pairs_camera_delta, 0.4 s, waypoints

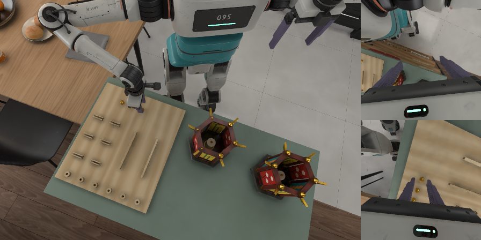R -179 -65 964, -5 32 94, -15 93 -33, 41. L 392 -275 742, -5 33 94, 99 -13 10, 128. Base. Camera 1772, 5 -33 -94

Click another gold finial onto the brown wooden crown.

R: position x=+0 y=+3 z=+2 rotation rx=-0.1 ry=+0.0 rz=+0.0 | L: position x=+0 y=+0 z=+0 | base forward=+0 left=+0 turn_left=+0.0
